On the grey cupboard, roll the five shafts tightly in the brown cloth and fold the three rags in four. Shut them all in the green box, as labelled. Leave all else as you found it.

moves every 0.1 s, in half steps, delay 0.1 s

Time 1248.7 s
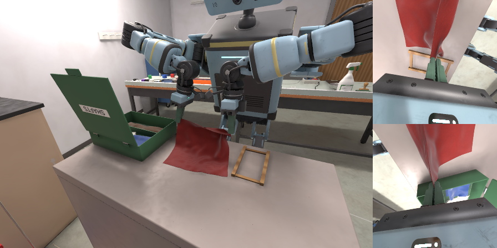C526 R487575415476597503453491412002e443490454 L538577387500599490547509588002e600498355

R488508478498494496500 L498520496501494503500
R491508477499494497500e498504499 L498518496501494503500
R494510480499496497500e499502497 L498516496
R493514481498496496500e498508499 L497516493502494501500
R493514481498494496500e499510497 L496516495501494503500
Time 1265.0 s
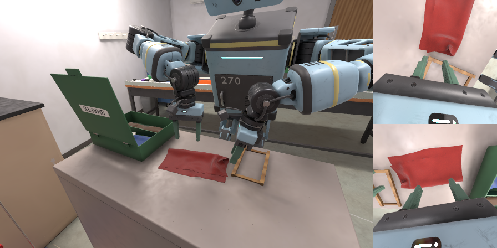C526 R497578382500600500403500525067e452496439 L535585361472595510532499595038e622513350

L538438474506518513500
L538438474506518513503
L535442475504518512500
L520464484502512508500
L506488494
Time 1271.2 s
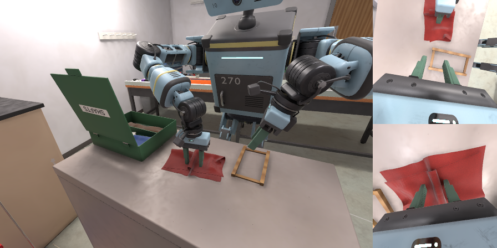C526 R502602376500600500406500533043e459510429 L545568354463591520548500588041e642510352

hold
R499508502501500498495
hold
R499506502502500501495
hold
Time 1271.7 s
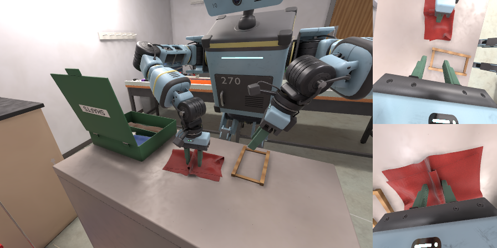C526 R502602376500600500406500533030e459511429 L545568354463591520548500588041e642510352

R502508501500500500495
hold
R499508502500500500496
hold
R499506502501500498494
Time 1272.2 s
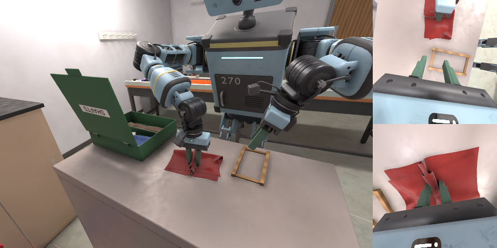C526 R502602376500600500406500534022e459510428 L545568354463591520548500588041e642510352

hold
R500508500500500500495
hold
R501508503502500501493
hold
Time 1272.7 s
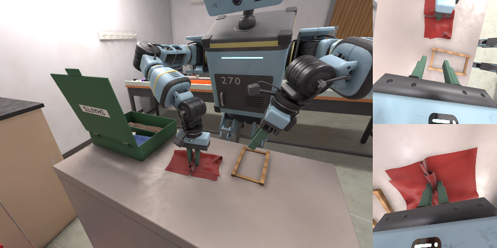C526 R502602376500600500406500533007e459511428 L545568354463591520548500588041e642510352

R499506502500500500497
hold
R497508501
hold
hold
R499508502503500499490
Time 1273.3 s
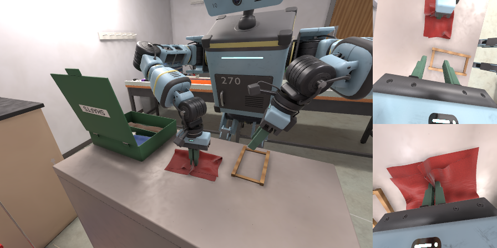C526 R502602376500600499406500533004e459510429 L546568354463591520548500588041e642510352

hold
hold
R497508501500500500500
hold
hold
R499506502
hold
R497508501
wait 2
R499504502
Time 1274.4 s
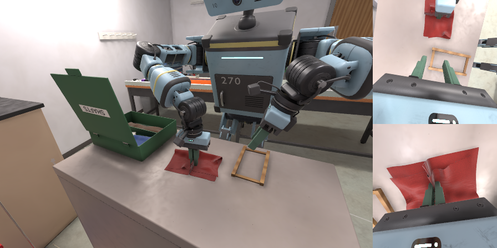C526 R502602376500600500406500533004e459511429 L545568354463591520548500588041e642510352

R499500502
R499498502502500501500
R499494502
R500486500
R500480500
R500478500
